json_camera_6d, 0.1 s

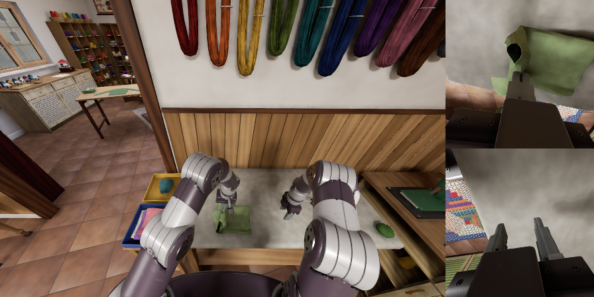R 326 336 776, -6 78 62, 0 -62 78, 46. L 3 304 781, -14 74 66, 99 13 7, 3. Base. Camera 1717, 1 -78 -63
{"right": {"position": [0.326, 0.336, 0.776], "rotation": [-0.998, -0.047, -0.040, -0.002, -0.621, 0.783], "gripper": 0.046}, "left": {"position": [0.003, 0.304, 0.781], "rotation": [0.038, -0.658, 0.752, 0.989, 0.131, 0.065], "gripper": 0.003}, "base": [0.000, 0.000, 0.000]}

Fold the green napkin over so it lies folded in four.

{"right": {"position": [0.325, 0.336, 0.776], "rotation": [-0.998, -0.047, -0.040, -0.002, -0.621, 0.783], "gripper": 0.046}, "left": {"position": [0.002, 0.304, 0.781], "rotation": [0.038, -0.658, 0.752, 0.989, 0.131, 0.065], "gripper": 0.003}, "base": [0.000, 0.000, 0.000]}
